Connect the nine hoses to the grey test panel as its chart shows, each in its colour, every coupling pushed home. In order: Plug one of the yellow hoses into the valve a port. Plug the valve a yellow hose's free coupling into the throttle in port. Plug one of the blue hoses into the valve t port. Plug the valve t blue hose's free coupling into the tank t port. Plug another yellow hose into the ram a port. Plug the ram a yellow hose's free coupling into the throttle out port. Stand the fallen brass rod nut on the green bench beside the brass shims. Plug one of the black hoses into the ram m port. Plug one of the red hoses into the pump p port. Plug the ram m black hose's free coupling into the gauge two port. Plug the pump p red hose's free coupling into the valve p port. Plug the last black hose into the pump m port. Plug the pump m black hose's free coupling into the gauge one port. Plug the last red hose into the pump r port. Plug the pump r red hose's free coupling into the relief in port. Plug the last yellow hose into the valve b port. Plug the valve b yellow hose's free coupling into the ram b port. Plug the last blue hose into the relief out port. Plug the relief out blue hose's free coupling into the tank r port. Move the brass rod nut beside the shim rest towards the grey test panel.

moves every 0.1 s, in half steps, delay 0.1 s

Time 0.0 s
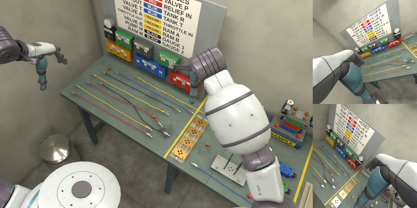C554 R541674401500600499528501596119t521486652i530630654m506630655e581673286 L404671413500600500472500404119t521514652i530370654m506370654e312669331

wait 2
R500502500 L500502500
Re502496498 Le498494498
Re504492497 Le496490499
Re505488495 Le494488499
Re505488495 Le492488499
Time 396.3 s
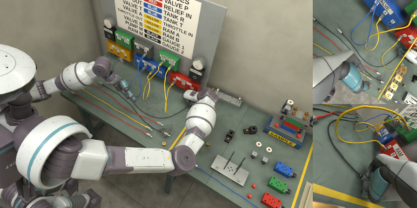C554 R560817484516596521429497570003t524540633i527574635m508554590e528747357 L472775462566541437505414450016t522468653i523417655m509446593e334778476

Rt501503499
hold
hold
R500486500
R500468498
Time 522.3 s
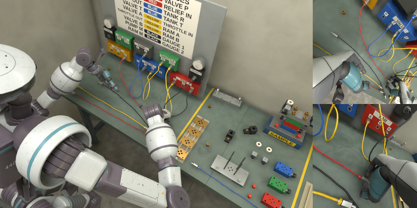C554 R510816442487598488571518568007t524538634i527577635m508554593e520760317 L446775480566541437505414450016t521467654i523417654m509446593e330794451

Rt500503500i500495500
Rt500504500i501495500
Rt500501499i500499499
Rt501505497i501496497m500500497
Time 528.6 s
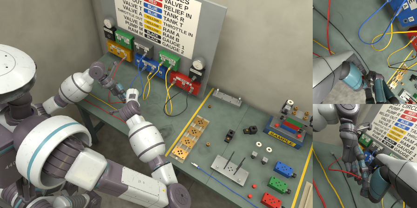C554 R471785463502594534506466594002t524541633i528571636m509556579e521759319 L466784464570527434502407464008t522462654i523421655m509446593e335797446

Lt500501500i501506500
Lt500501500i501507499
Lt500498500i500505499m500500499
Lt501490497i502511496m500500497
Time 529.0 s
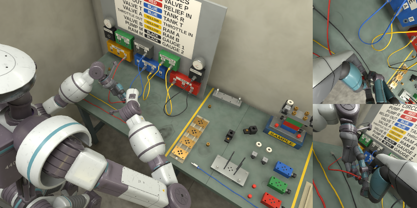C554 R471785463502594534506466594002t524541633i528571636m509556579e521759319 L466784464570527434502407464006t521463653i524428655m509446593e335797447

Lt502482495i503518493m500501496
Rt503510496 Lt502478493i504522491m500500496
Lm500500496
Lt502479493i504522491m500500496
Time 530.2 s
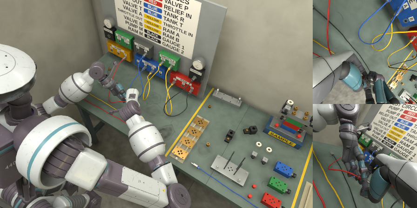C554 R471785463503594534507466594003t525540634i527572636m509556579e521760319 L466784464570527434502407464002t521459652i524430655m509446580e335797447

Rt500499500i500501500
Rt501497500i500503500
Rt500493500i499509500m500499504
R504498499t500489499i498514499m500500507
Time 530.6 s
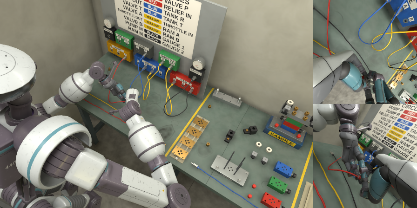C554 R471785463502594534507466594005t525539634i527573635m509556579e521760319 L466784464570527434502407464002t521459652i524430655m509445580e335797447

R520492497t499492501i498511500m500500507
R539484494t500497500i499505500m500500508
R555466491t500501500m500500506
R565450486i500499500m500499505
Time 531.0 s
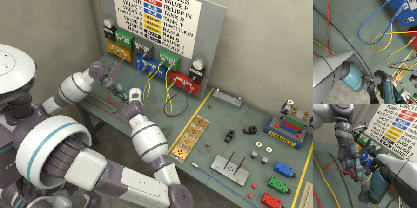C554 R476783462503594534506466594021t524529634i525586635m509555589e523756317 L466784464570526434502407464002t521459652i524430655m509445580e335797446

R569440477500506500500
R566444471500514500500m500500502
R547470466500524500500m500500501e509470468 L498494498500492502500
R531496465500532500500e494498475 L494486501503484504500
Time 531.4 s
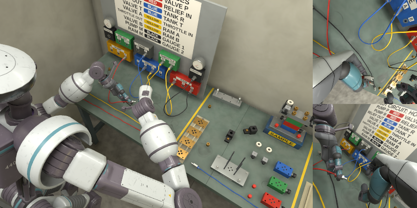C554 R489772458504594534511466593019t524530633i525585635m509554592e529744310 L466784464570526434502407464002t521459652i524430655m509445580e335797446

R523512464500536500500 L485480505505474505500
R519514465500536500500 L478476512507466505500
R519520465500536498500 L467482520507464507500
R519518465500538498500 L460484529507464507500
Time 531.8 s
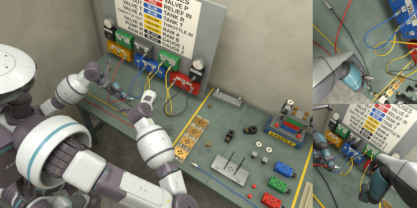C554 R496773451511594532534466588019t525531633i525585635m509554593e527745304 L463780466580531449511408462002t521459652i524430655m509445580e333798444

R519518465500538498500 L448490541507462507500
R517518467500538498500 L441496550507462507500
R517518467500538498500 L434498555507462507500
R519520465498536498500e479534507 L435500559505462507500t504480494m500499499e463498494
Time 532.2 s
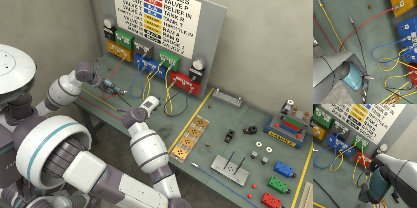C554 R500776443520594528556465575019t525531633i525585635m509554593e522753303 L453778475589537474526411463002t521459652i524430655m509445580e327799440

R519520465498536500500e479532509 L444504566505462507500e472496500
R519518467498538500500e478536514 L460508577508464509500
R519520467498538498500 L488514587507466507500
R519520467500538498500 L516518597505470507500
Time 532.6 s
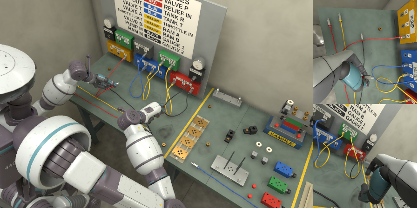C554 R505780434527594521576466556019t525531633i525585635m509554593e517759303 L440779493590543504542415469002t521460652i524430655m509444579e321799440

R517520469500536500500 L540524597505476505500e556494532
R518518471498534500500 L555526592505480503500e561490537
R515514477498526498500 L559526588503484504500e562488535
R510510484498518498500 L558524584503486504500e564484534
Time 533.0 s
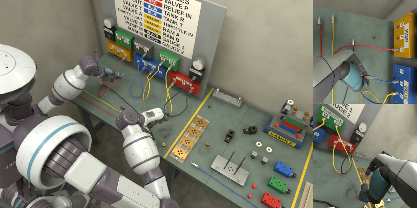C554 R510784427531594513587466535019t525531633i525585635m509554593e512766306 L449784514587545520549417474002t521460653i524430655m509444579e331797446

R505506491498510498500 L555522578502490502500e558482531
L552522573502492502500e553482530
L547518567e549482529
L542516562e543482528
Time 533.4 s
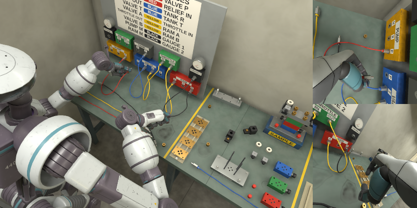C554 R511785425533594511589465530019t525531633i525585635m509554593e511768307 L459789531585546526552418476002t521460653i524430655m509444579e343794453

L537514551502498500500e536482523
L529510540e527484518
L518506521
hold
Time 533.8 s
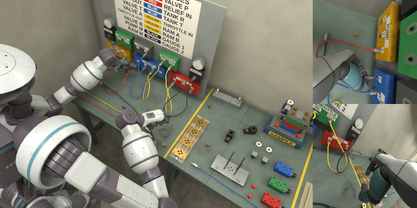C554 R511785426533594510589465530019t525531633i525585635m509554593e511768307 L466791540584546527552418476002t521460653i524430655m509444579e351790458

hold
L500500500t505479493
hold
hold
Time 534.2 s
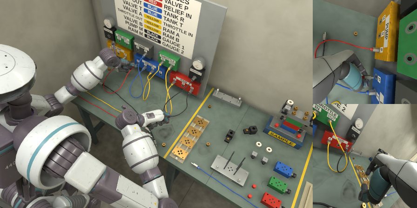C554 R511785425533594510589466530019t525531633i525585635m509554593e511768307 L466791541584546528553418476002t522460653i524430655m509444579e351790458

L500500502
L503502506498500502500
L506504509
L508504509496500503500
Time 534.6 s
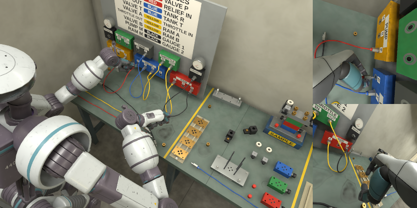C554 R511785425533594510589466530019t525531633i525585635m509554593e511768307 L467792542584547527553419477002t522460653i524430655m509444579e352789459

R500500500 L506504509
L506500509
L503500508
L505498507
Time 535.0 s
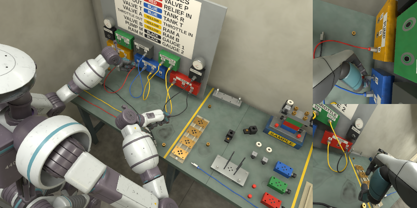C554 R511785426533594510589466530019t525531633i525585635m509554593e511768307 L468793544584548527554419478002t522460653i524430655m509444579e354788460

L505500507
L505502507
L506502509
L508502513
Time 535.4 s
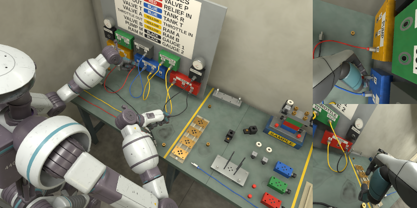C554 R511785425533594510589465530019t525531633i525585635m509554593e511768307 L469792545584548526554419478002t521459652i524429655m509444579e355788460

L500502502
hold
hold
L500500498
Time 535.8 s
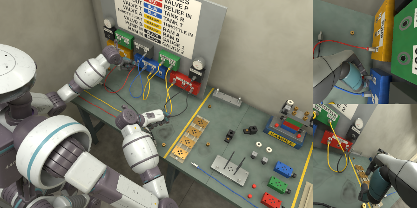C554 R511785426533594510589466530019t525531633i525585635m509554593e511768307 L469793545584548527554419478002t522459652i525430655m509444579e355787460

hold
hold
L498500500t503481494i503520492
Lt501491498i501509497
Lt501500500i501500500
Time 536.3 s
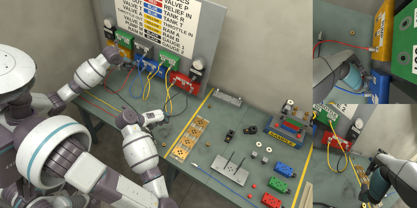C554 R511785426533594510589466530019t525531633i525585635m509554593e511768307 L469792545584548527554419478003t522460653i524430655m509444579e355787460

Lt500501500i500499500
hold
L496498499t501500500i500499500
L481488493t501501500i500499500
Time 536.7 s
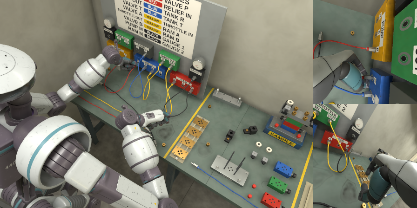C554 R511785425533594510589466530019t525531633i525585635m509554593e511768307 L469792545584548527554419478006t522462653i524427655m509444579e355788460

L466480487502498498500t500505500i499494500m500501502
L465480483509490494500t499508500i498488499m500499505
L475484482517484489500t499506500i498491499m500500506
L485488482520480489500t500502500i499495500m500504507
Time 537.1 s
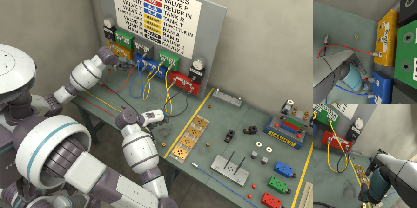C554 R511785426533594510589466530019t525531633i525585635m509554593e511768307 L463789542583545533553418477016t521467653i523419654m509444582e351790458

L489490483522480486500t500499500m500502508e477526457
L489492483522480486500
L487492484520480487500m500498504
L490492485517484489500m500499503
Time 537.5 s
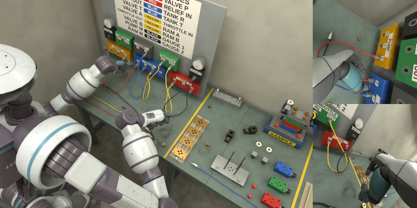C554 R511785426533594510589466530019t525531633i525585635m509554593e511768307 L460786540581530550549418471016t521468653i523416655m509446591e346796448

L494496489513488492500
L497498494508492497500
hold
hold
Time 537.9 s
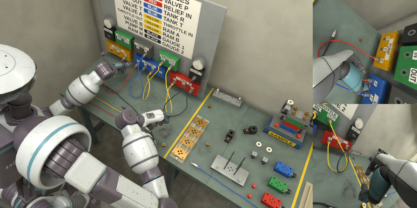C554 R511785425533594510589466530019t525531633i525585635m509554593e511768307 L458785538578523559548418468016t521468653i523416655m509445593e345799441

hold
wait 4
R498498500
hold
R500500500
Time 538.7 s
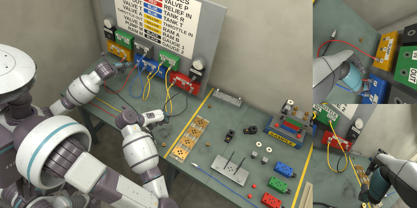C554 R511785425533594510589466530019t525531633i525585635m509554593e511768307 L458785538578523559548418468016t521468653i523416655m509445593e345799441

hold
Lt500501501i500498501m500500501
Lt500511502i500487502m499499512
Lt500527502i505471502m498484540
Lt500538499i509462499m498450556
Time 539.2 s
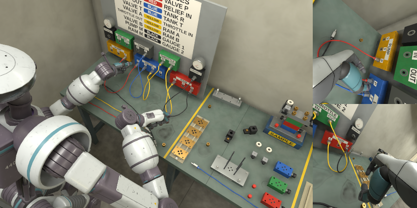C554 R511785425533594510589466530019t525531633i525585635m509554593e511768307 L458785538578523559548418468021t521470654i523412656m509446596e345799441

Lt500535497i507469497m500436546
Li507483496m502444520
Lm502468503
hold
